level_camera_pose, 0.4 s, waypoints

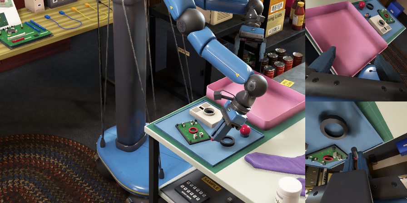R 222 1029 1364, -51 85 -8, 15 0 -99, 11. L 397 960 1820, -17 62 -76, -99 -13 11, 94. Base. Camera 1093, 0 55 84, 100 0 0
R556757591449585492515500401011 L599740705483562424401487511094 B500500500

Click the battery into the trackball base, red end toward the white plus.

R554756594448585508485500401000 L600740705484562424401487511094 B499500500
